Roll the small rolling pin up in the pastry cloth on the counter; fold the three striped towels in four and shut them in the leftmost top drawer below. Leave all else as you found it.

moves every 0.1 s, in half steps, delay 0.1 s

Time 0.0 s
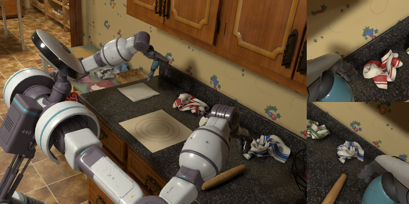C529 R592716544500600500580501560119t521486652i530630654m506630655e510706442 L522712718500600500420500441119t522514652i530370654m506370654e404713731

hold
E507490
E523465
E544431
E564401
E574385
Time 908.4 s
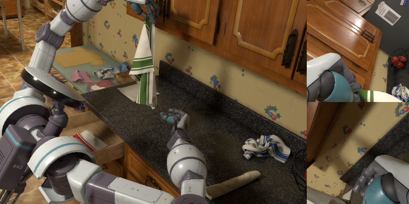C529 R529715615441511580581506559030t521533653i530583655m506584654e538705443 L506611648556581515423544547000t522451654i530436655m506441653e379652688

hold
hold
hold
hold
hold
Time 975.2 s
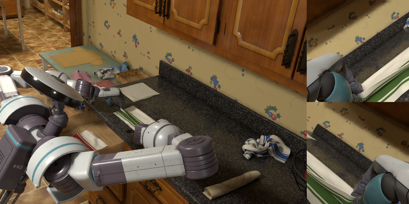C529 R528752616529587539552451570000t520552653i530564655m506563653e544674479 L469752694544588521421548462000t518448652i531437655m506437654e310713689

R490510493505500496500 L490510493502500494500
hold
R500500500500500500500
R502502501
hold
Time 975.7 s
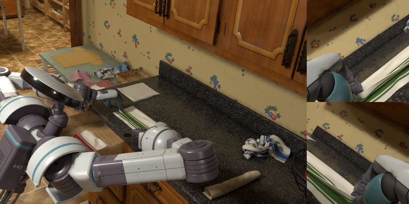C529 R527754615531586541551449569000t520552653i530564655m506563653e545677479 L468754693546586522423551463000t518448653i531437655m506437654e307714688

L500500500
hold
R500498500t505530486i498479490m500493496 Lt507472488i497521491m500510495
R500496500t503513494i499495497m500502499 L500498500t505488494i498507496m500500497
R500494500t501492499i499509499m500513501 L500496500t504508500i499489500m500487500
Rt500483501i499516501m500515501 L500494500t503516501i499482501m501483501
R500496500t502480501i499518500m500516501 Lt505519502i499480501m500484501
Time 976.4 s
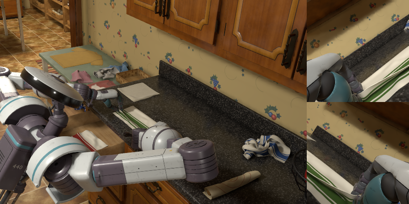C529 R527753615531586541551449569000t520552652i531566655m506565653e545677479 L468754693546586522422551463000t518449652i531437655m505435654e308714688

Rt501487501i499511500m500508501 L500498500t501513501i499488499m500492500
Rt500496500i499503499 Lt500504500i499497499
Ri500499499 Li500501499
Rt500501500 Lm500501500
Ri500499500 Lt500499500
hold
R499500494 L496500499
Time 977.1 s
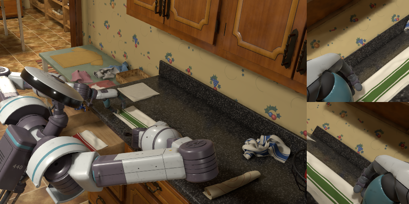C529 R527753615531586541551449569027t521534653i530582654m506582655e545676479 L468753693546586522422551463027t521466653i530418654m506419654e307714688

R501498481497498500500 L490498497
R504496468496496502500 L482494497
R504494461495494504500 L478490496
R505492459495492504500 L478490496
R508490459494492505500 L480490497
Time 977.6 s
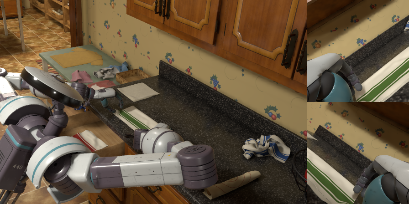C529 R527752609528587539550451572027t521534653i530581655m506582655e543676471 L464752692546586522423551463027t522465653i530418654m506419654e304715686

R513490462494492505500 L483488500500502500500t500501500m500499500
R518486466494492505500 L490486500499504502500
R524486468492492504500t500499500i500501500m500501500 L494484501499508504500t500502500i500498500m500497500
R527482470493492502500 L499484502501512508500t500502500
R527480473493490502500t500498500i500502500m500502500 L500482503501514508500t500503500i500497500m500497500
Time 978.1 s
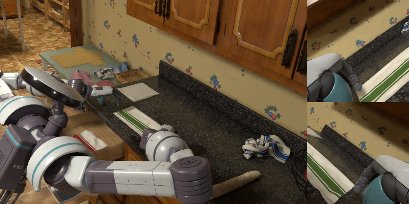C529 R531749599523590536546457578028t521534653i530582655m506582655e537676454 L461748692546587520420550466029t521467653i530417654m506417654e300715683

R529474474495490504500 L502480504501516508500i500497500m500498500
R533470479495490504500t500498500i500503500m500502500 L504476505501518508500t500503500m500498500
R534468481493490502500i500502500 L504474505500518510500t500503500i500497500m500497500
R535466486493490502500t500498500i500502500m500502500 L505474506498516509500
R537464490495492504500 L507474508500516507500t500503500i500497500m500497500
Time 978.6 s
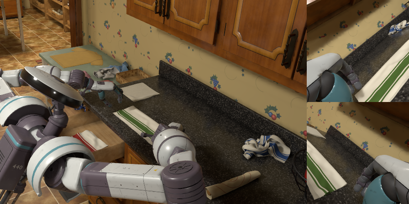C529 R539742594517593533539462584033t521532653i530585655m506585655e530672443 L461742692541590515412544480037t521471653i530413654m506413654e301714683

R539462494495492504500t500498500i500502500m500502500 L508474506500516507500
R540462497493492502500 L510472507501514508500t500503500i500497500m500497500
R539462501493492502500t500498500i500502500m500502500e474432515 L510474510500512507500
R536464505496492502500e473432523 L510476510500512507500t500503500i500497500m500497500
R536466505496494502500t500498500i500501500e473432530 L511476508500512507500
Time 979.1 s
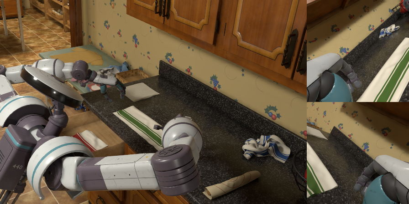C529 R549733593512594530534467588038t521529653i530587655m506587655e523658443 L463736694537592510408538491045t521474653i530409654m506409654e306712687

R535468506496494502500 L511478508501510506500t500503500i500498500m500498500
R527474507 L510482507500508503500
R515488504e494484511
Re498494503
hold
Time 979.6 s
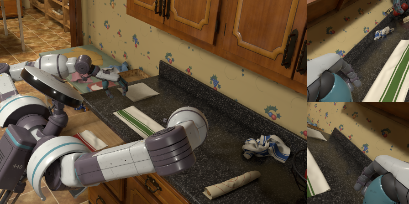C529 R556727594510595529531469590040t521528653i530588655m506588655e518646449 L465732696534594508406535498050t521477653i530407654m506407654e310710689

hold
L512500491500508503500i500499500m500499500
L525500483502514507500t501501500m500498500
L534502478504518508500i500499500
L535504476504520508500t500502500i500499500
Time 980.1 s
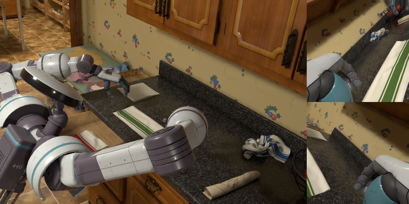C529 R555727594510595529531469590040t521528653i530588655m506588655e518646449 L468732693532594507405532504051t521477653i530406654m506406655e313709691

L536504472504524508500i500498500m500499500
L539504471504526508500t500502500
L543508469503526510500m500499500
L545512466503526510500t500502500i500499500m500499500e568490526
L546514464504528511500t500502500i500498500m500498500e569492524
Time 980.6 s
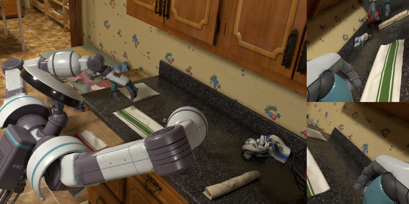C529 R555727594511595529531469590040t521528653i530588655m506588655e518646449 L478733686526596504406524526055t521480653i530404654m506404655e327705697

L546516462504530511500e575494523
L547516460504530511500t500502500i500498500m500498500
L547516460504530511500
L547516460504530511500t500502500i500498500m500498500
L547520460506530509500
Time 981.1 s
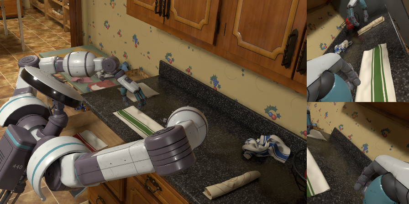C529 R555727594511595529531469590040t521528653i530588655m506588655e518646449 L489737676518598503415514551060t521482653i530402654m506402655e346703702

L549524457507528508500
L549528454507528508500
L546530454506526505500e578502503
L541532458506526505500e573508502
L531534468506524505500e562512501
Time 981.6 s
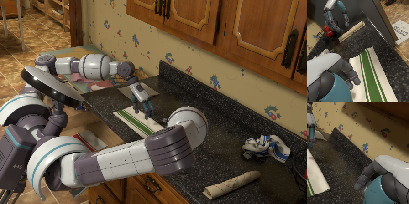C529 R556727594510595529531469590040t521528653i530588655m506588655e518646449 L501744665512599505430505571062t521483653i530401654m506401655e368701705

L520536480505520504500
L509536492503512502500
L502534497502506501500
L500522500
L500508500
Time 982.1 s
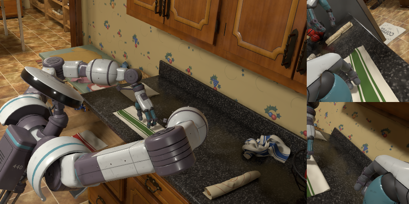C529 R555727594510595529531469590040t521528653i530588655m506588655e518646449 L505753661510599507439501580062t521483653i530401654m506401655e378703705

hold
hold
L500504500
L499510502
L500516503
L502516501
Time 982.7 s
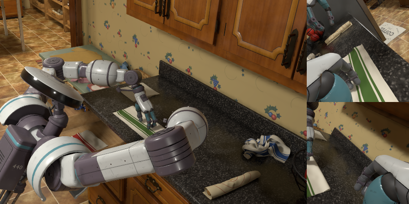C529 R555727594510595529531469590040t521528653i530588655m506588655e518646449 L505755661510599507439501579062t521483653i530401654m506401655e377704705

L501514498
L500512500
hold
hold
hold
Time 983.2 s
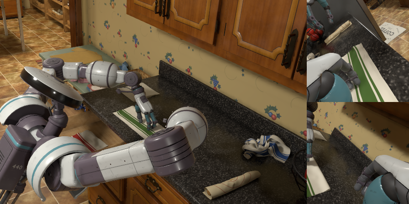C529 R555727594510595529531469590040t521528653i530588655m506588655e518646449 L505757661511599506439501579062t521483653i530401654m506401655e377705705

Lt501500500
hold
Li500499501
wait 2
Lt500496500i500503500m500504500
Lt500495500i500505500m500505500
Lt500495500m500505500
L500508500t500496500i500505500m500505500
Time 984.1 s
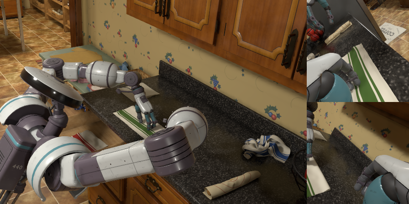C529 R555727594510595529531469590040t521528653i530588655m506588655e518646449 L505757661511599506439502579057t521481653i529402655m506405655e377705705

Lt500496500i500505500m500505500
Lt500496500i500506500m500505500
Lt500496500m500505500
Lt500496500i501506500m500505500
Lt500496500i501506500m500505500
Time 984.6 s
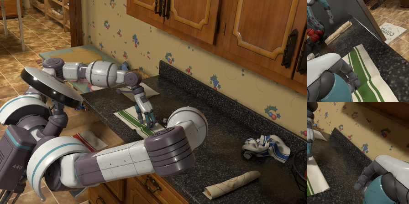C529 R555727594510595529531469590040t521528653i530588655m506588655e518646449 L505757661511599506439502579047t521476653i529406655m506411655e377705705

Lt500496500i501506500m500505500
Lt500496500i500507500m500505500
Lt500496500i500507500m500505500
Lt500496500i500507500m500505500
L500508503t500495500i500507500m500505500
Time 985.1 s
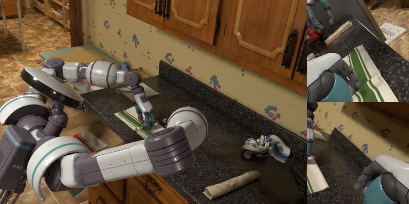C529 R555727594510595529531469590040t521528653i530588655m506588655e518646449 L505756661511599506439502579034t521470653i530414655m506420655e377705705

Lt500495500i500508499m500505500
Lt500495500i500508499m500505500
Lt500495500i500507500m500506500
L499508502t500494500i500505500m500506500
Lt500494500i500506500m500506500
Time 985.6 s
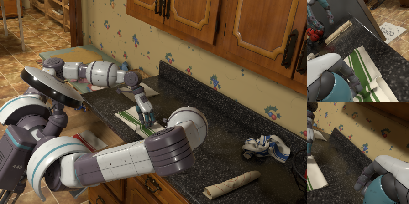C529 R555727594510595529531469590040t521528653i530588655m506588655e518646449 L505757661511599506439502579020t521465654i530422655m506427655e377705705

Lt500494500i500507500m500506500
Lt500494500i500507500m500506500
Lt500493499i500507499m500506499
Lt500493499i500508499m500506499
Lt500493499i500503499
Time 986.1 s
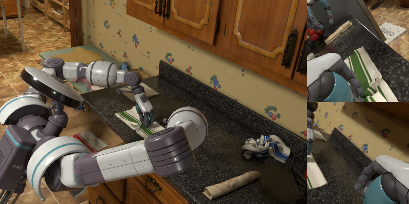C529 R555727594510595529531469590040t521528653i530588655m506588655e518646449 L505756661511599506439502579004t521457654i529430655m506436655e377705705

L499508502t501493498i500506498m500503499
Lt502480493i500515494m501507496
Lt504469488i499522491m501511494
Lt504465485i499523490m502513493
L500508503
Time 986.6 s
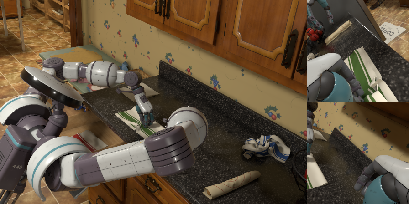C529 R555727594510595529531469590040t521528653i530588655m506588655e518646449 L505756661510599507439501579000t521455653i527434654m505438655e377705705

hold
hold
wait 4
L499502502
L499494502
L500488500
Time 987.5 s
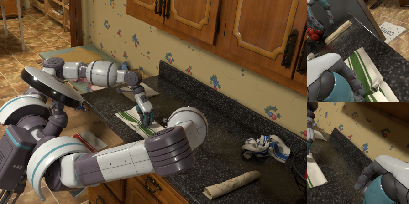C529 R555727594510595529531469590040t521528653i530588655m506588655e518646449 L505756661510599507439501579000t524454653i532434655m509438655e378704705

L500480500
L500474500
L500472500
L500474500
L500474500
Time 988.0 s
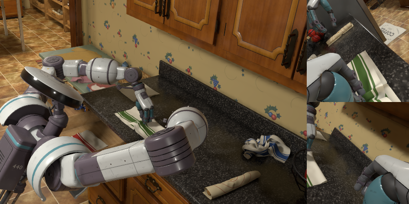C529 R555727594510595529531469590040t521528653i530588655m506588655e518646449 L505751661510599507439501579000t524454653i532435655m509438655e378702705

L500476500
L500476500
L500480500
L500482500
L500490500
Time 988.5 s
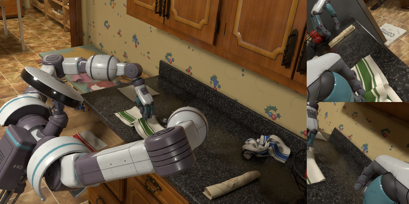C529 R555727594510595529531469590040t521528653i530588655m506588655e518646449 L505745661510599507439501579000t524454653i532435655m509438655e378699704

hold
hold
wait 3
L500492500
L500482500
L500476500
